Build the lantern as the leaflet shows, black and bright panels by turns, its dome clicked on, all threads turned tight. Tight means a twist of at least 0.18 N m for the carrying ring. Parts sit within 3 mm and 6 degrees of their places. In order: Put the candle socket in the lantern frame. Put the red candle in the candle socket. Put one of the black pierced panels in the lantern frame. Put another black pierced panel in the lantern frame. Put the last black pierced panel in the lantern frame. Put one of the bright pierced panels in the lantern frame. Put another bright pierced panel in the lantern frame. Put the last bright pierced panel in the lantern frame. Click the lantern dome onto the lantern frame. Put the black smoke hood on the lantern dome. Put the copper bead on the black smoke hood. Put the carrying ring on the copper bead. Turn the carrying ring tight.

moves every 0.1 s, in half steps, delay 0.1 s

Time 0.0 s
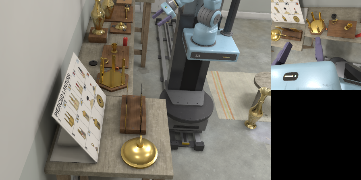C539 R533654585423560478472499596072e616580651

hold
B502500495
B506500484
B511500468
B516500453
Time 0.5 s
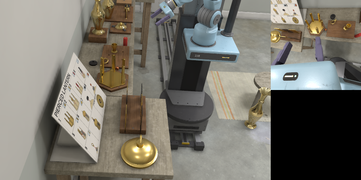C539 R529654588422560482477499597072e614580649

B520501442
B523502434
B524503431
B524504432
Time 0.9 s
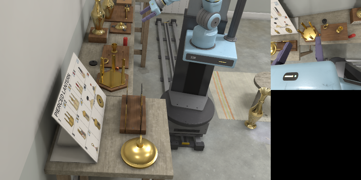C539 R516654596420560495493499600072e611580644

B522505436
B519506444
B514505456
B509504471
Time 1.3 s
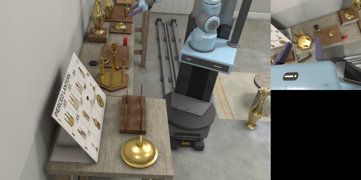C539 R504654610421560511513499599072e606580637

B504502487
hold
hold
hold
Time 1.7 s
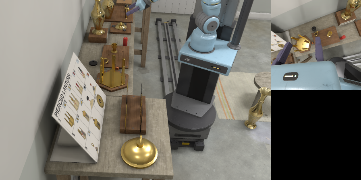C539 R502654612421560513515499599072e605580636

hold
hold
hold
R495502508500500496500
R488508517499498488500
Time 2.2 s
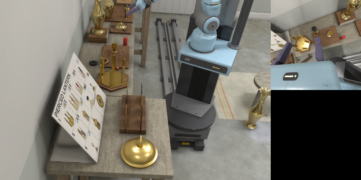C539 R502654612422561513515498599072e605580636

R478536534498496480500
R469564547497496472474
R462578552496496465500
R464578552496496465500
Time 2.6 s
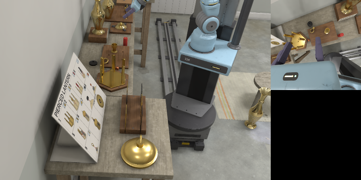C539 R497663620433573510513498599070e599581636

R464580554496494465500
R463582556496494463500
R463584558496494463500
R463584558498494464500
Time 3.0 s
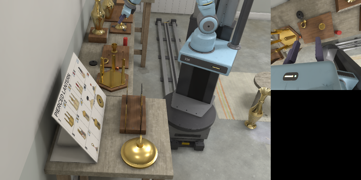C539 R489681632455589506508498600046e580587643

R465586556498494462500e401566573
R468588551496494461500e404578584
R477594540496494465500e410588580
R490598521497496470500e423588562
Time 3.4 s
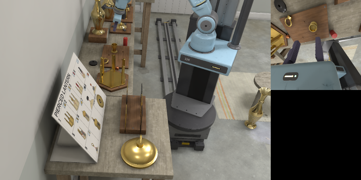C539 R481704644485599501503499600046e553606663

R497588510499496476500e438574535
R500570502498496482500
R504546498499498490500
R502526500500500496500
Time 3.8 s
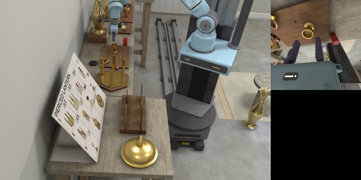C539 R481719645500600500500500600046e543619668

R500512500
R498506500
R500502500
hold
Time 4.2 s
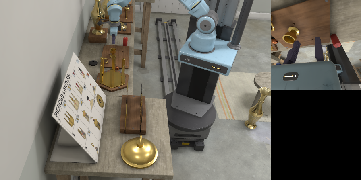C539 R481721646500600500500500600046e542620668

hold
R499490490500498500500
R499482476500494500500
R498486449500488500500
R496496431500486500500
